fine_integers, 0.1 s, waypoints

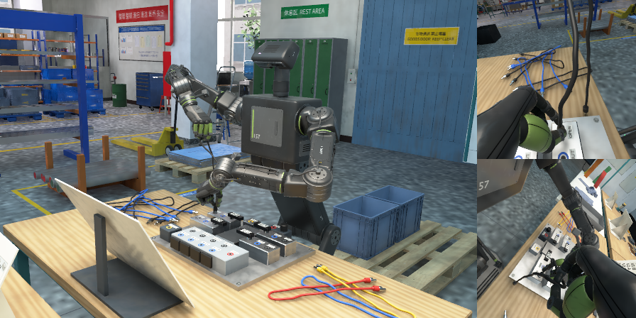R 313 -128 301, -1 0 -100, 0 100 0, 0, tips 18 36 106, 19 53 108, 6 45 63, -10 43 56, -22 41 51. L 353 -8 95, -46 -13 -88, -26 97 0, 0, tips 16 -37 124, 16 -56 125, 7 -43 69, -9 -41 60, -22 -40 54. Base. Camera 1358 1113 612, -69 -69 -23, -71 70 3
31347,-12778,30117,-59,-31304,32,0,1783,3612,10608,1895,5253,10842,649,4467,6265,-1004,4327,5589,-2174,4145,5115,35315,-759,9543,3466,-26224,941,0,1571,-3669,12378,1631,-5606,12527,670,-4305,6892,-950,-4080,5973,-2163,-4011,5399,0,0,0

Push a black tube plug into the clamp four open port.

30804,-13175,30059,-56,-31306,30,77,1811,4265,10294,2047,4573,10403,645,4442,6333,-997,4292,5573,-2106,4047,5190,35354,-641,9567,3486,-26227,909,1714,1468,-2426,12427,1467,-7043,12480,667,-4350,7046,-958,-4028,6554,-2165,-3977,5580,-71,58,3
